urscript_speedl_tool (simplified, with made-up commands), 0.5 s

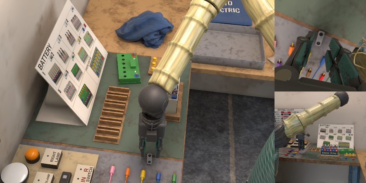R 62 1065 818, 1 100 1, 100 -1 -5, 34. Camera 1133, 1 70 71, 100 -2 0

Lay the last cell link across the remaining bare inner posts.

speedl(in_tool([0.000, -0.001, 0.011, 0.00, 0.00, 0.00]), a=5)
rq_move(178)
